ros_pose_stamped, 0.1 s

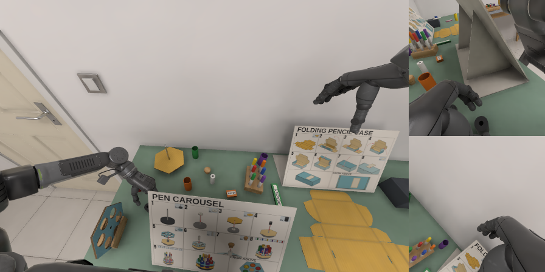R 405 -300 459, 0 0 -100, 97 26 0, 96, tips 15 -12 123, 21 106 124, 4 106 125, -13 107 122, -28 104 102. L 270 266 61, -45 0 -89, -1 100 0, 45, tips 15 -17 124, 24 -77 126, 7 -77 125, -10 -40 66, -21 -39 59. Base. Head 5 46. Camera 71 7 690, 69 6 -72, 9 -100 0
right_pose: {position: {x: 0.4047, y: -0.3002, z: 0.4592}, orientation: {x: 0.608, y: 0.794, z: -0.002, w: 0.001}}
right_gripper: {position: 0.0960}
right_thumb: {thumb_x: 0.0150, thumb_y: -0.0121, thumb_z: 0.1231}
right_index: {index_x: 0.0211, index_y: 0.1057, index_z: 0.1242}
right_middle: {middle_x: 0.0040, middle_y: 0.1063, middle_z: 0.1253}
right_ring: {ring_x: -0.0125, ring_y: 0.1067, ring_z: 0.1216}
right_little: {little_x: -0.0282, little_y: 0.1044, little_z: 0.1022}
left_pose: {position: {x: 0.2701, y: 0.2655, z: 0.0607}, orientation: {x: 0.003, y: -0.972, z: 0.000, w: 0.234}}
left_gripper: {position: 0.0445}
left_thumb: {thumb_x: 0.0150, thumb_y: -0.0171, thumb_z: 0.1244}
left_index: {index_x: 0.0242, index_y: -0.0766, index_z: 0.1255}
left_middle: {middle_x: 0.0066, middle_y: -0.0766, middle_z: 0.1251}
left_ring: {ring_x: -0.0097, ring_y: -0.0401, ring_z: 0.0660}
left_little: {little_x: -0.0211, little_y: -0.0393, little_z: 0.0594}
base: {forward: 0.0000, left: 0.0000, turn_left: 0.000}
head: {pan: 0.088, tilt: 0.803}

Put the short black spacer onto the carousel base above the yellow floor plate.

right_pose: {position: {x: 0.4045, y: -0.3001, z: 0.4592}, orientation: {x: 0.608, y: 0.794, z: -0.002, w: 0.001}}
right_thumb: {thumb_x: 0.0149, thumb_y: -0.0120, thumb_z: 0.1231}
right_ring: {ring_x: -0.0126, ring_y: 0.1067, ring_z: 0.1216}
left_pose: {position: {x: 0.2700, y: 0.2654, z: 0.0569}, orientation: {x: 0.003, y: -0.972, z: 0.001, w: 0.233}}
left_thumb: {thumb_x: 0.0151, thumb_y: -0.0171, thumb_z: 0.1244}
left_index: {index_x: 0.0241, index_y: -0.0767, index_z: 0.1256}
left_ring: {ring_x: -0.0098, ring_y: -0.0400, ring_z: 0.0658}
left_little: {little_x: -0.0208, little_y: -0.0393, little_z: 0.0595}
base: {forward: -0.0001, left: -0.0001, turn_left: 0.000}
head: {pan: 0.088, tilt: 0.802}
